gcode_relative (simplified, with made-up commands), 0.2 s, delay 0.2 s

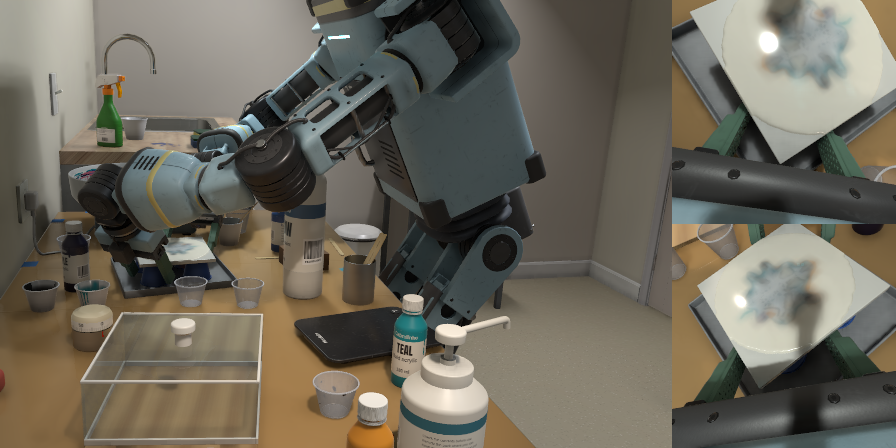R 445 -57 722, 22 67 -71, 95 -31 0, 84. L 512 50 713, -29 -46 -84, -84 55 -1, 70. Base. Camera 455 1231 1117, -23 -94 -25, -97 23 5

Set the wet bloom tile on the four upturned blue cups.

T1 G91 G1 X-6.6 Y-22.3 Z33.7
T2 G91 G1 X1.0 Y27.7 Z26.7 A0.0 B0.0 C3.9 S59.9
